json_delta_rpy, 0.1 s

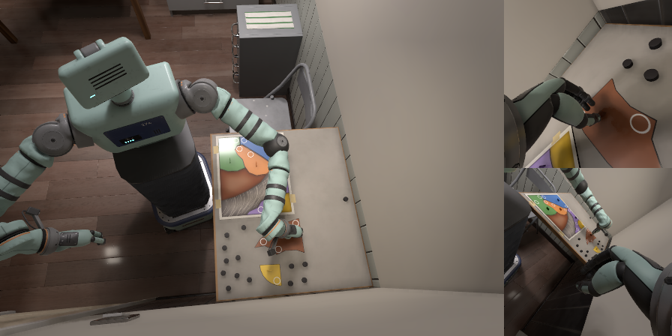R 400 -198 283, 0 1 -100, 27 96 0, 15, tips 13 25 105, 18 53 105, 3 54 105. L 569 388 36, 0 0 -100, -25 -97 0, 16, tips 13 -25 105, 18 -54 105, 4 -54 105. Base. Camera 648 151 1137, -33 17 -93, 36 93 4

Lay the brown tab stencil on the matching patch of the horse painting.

{"left": {"position": {"x": 0.1, "y": -0.2, "z": -4.5}, "grip": 0.18, "thumb": {"thumb_x": -0.1, "thumb_y": -2.0, "thumb_z": 0.0}, "index": {"index_x": 0.0, "index_y": 1.5, "index_z": -0.3}, "middle": {"middle_x": 0.0, "middle_y": 1.0, "middle_z": 0.3}}}
